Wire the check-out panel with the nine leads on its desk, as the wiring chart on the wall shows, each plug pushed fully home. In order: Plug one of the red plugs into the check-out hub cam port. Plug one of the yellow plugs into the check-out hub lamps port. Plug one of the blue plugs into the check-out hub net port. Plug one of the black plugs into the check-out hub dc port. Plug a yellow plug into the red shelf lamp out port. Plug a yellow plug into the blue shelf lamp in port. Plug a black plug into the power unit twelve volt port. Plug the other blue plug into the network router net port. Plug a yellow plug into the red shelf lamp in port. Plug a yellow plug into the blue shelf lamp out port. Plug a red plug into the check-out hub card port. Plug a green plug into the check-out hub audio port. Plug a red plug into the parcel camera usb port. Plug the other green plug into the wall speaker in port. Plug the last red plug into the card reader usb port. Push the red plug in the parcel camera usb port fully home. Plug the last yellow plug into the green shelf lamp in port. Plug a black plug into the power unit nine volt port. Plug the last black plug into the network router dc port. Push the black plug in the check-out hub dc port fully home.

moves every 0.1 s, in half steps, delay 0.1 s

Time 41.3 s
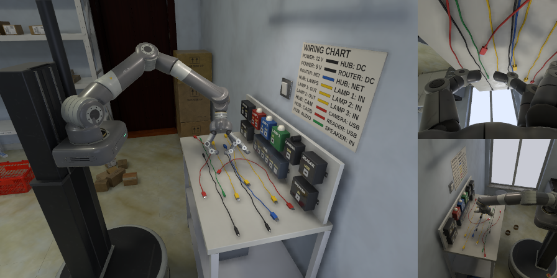C526 R515642494500589455600496492023t500476658i530625657m500522660r470624657e428535535

R500500500496536502500
R500500498498538502500
R502500498498538500500
R502500498496536500500
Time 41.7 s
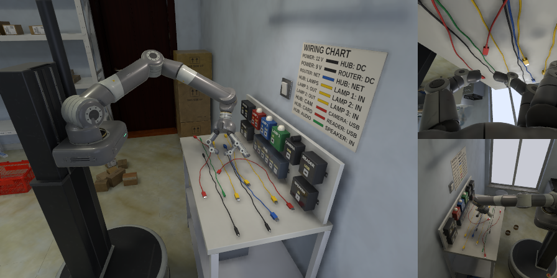C526 R515643495486588455593496464023t500476658i530625657m500522660r470624657e434542534

R500500498496536502500
R500508498498532502500
R500522498498524500500
R500532500500514500500
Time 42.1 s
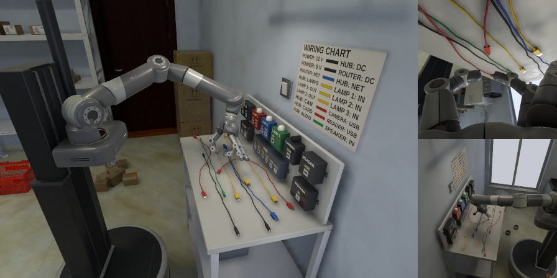C526 R515643494474587458580496441023t500476658i530625657m500522660r470624657e441548531

R500530498
R500522500
R500512500500500500500
R500506500
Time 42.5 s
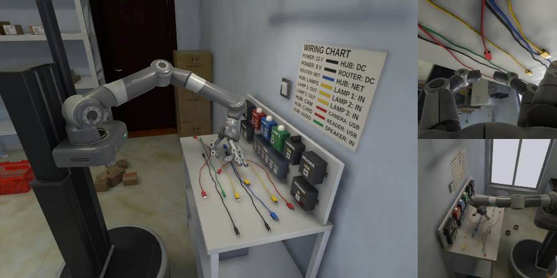C526 R515649494471587460576496435023t500476658i530625657m500522660r470624657e444552531

hold
hold
hold
R500514500500498500500
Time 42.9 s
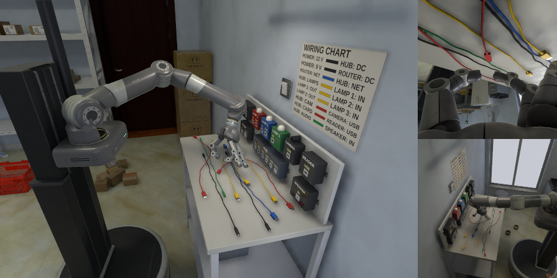C526 R515650494471587459576496435023t500476658i530625657m500522660r470624657e444553531

R500530498500496500500
R500544496500494500500e499528508
R500550498500492500500
R498546498500494500500
